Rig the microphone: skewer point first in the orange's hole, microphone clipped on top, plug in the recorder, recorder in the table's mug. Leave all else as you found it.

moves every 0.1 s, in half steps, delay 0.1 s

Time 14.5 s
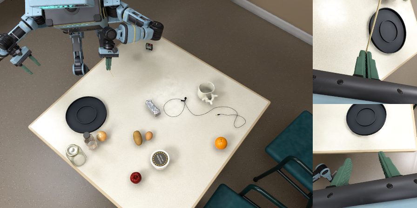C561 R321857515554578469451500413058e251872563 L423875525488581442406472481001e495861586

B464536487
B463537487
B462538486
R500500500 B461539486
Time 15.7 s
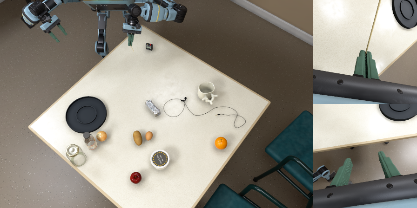C561 R352857573550579463440500420058e288872630 L455875570481580444404472492001e533861622

B466534488
B468532489
B470530490
B472528490
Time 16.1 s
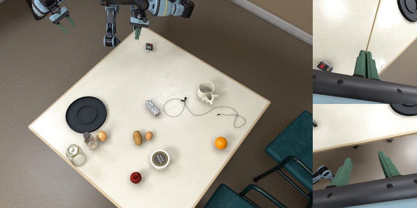C561 R362857589548579461438500422058e300872648 L465875583479580444404472496001e545861632

B475525491
B478522492
B480519493
B483516494
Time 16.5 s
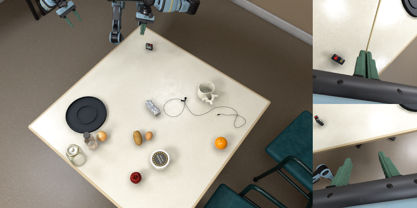C561 R370857599547579460436500424058e309872660 L472875591478580445404472498001e553861638

B486513495
B490510496
B493507498
B496504499
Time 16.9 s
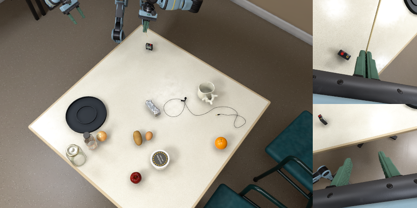C561 R373857605547579459435500424058e313872666 L476875595477580445404472499001e557861641

hold
B501502499
B502505499
B502508498
